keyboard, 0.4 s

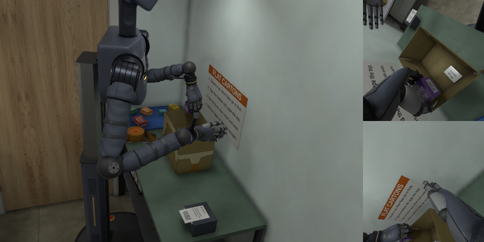R 170 770 1349, 2 4 100, 95 32 -3, 30, tips 56 104 74, 27 143 97, 4 154 102, -18 145 98, -40 125 83. L 121 870 1682, 7 89 45, -28 -41 87, 56, tips 16 -14 124, 21 -86 126, 4 -84 125, -13 -82 122, -28 -82 109. Base. Camera 1153, 4 50 87, 100 -8 0

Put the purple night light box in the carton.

L> d3 f87 s12 i1 x15
